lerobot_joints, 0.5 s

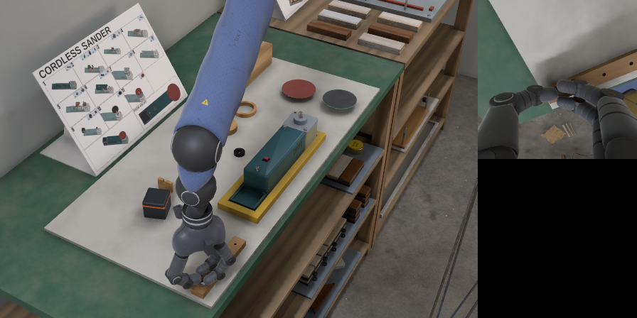R joints 86 -8 -124 76 -56 3 -46, 710 224 31, 1 0 -100, -74 -67 -1, 0, tips 0 -11 158, 15 8 159, -15 10 160. Torso joints 929. Base. Camera 438 1167 1158, 15 -76 -63, -98 -19 0
{"j1.pos": 85.8, "j2.pos": -7.9, "j3.pos": -124.0, "j4.pos": 75.8, "j5.pos": -56.4, "j6.pos": 3.1, "j7.pos": -46.3, "grip.pos": 0, "thumb_x.pos": 0.0, "thumb_y.pos": -11.0, "thumb_z.pos": 158.1, "index_x.pos": 15.2, "index_y.pos": 8.3, "index_z.pos": 159.0, "middle_x.pos": -15.2, "middle_y.pos": 10.1, "middle_z.pos": 160.1, "t1.pos": 929.3, "forward.pos": 0.0, "left.pos": 0.0, "turn_left.pos": 0.0}

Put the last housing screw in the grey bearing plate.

{"j1.pos": 86.1, "j2.pos": -7.8, "j3.pos": -123.8, "j4.pos": 76.1, "j5.pos": -56.6, "j6.pos": 3.2, "j7.pos": -46.2, "grip.pos": 0, "thumb_x.pos": 0.0, "thumb_y.pos": -10.0, "thumb_z.pos": 157.7, "index_x.pos": 15.2, "index_y.pos": 8.6, "index_z.pos": 159.1, "middle_x.pos": -15.2, "middle_y.pos": 7.4, "middle_z.pos": 158.6, "t1.pos": 929.3, "forward.pos": 0.0, "left.pos": 0.0, "turn_left.pos": 0.0}
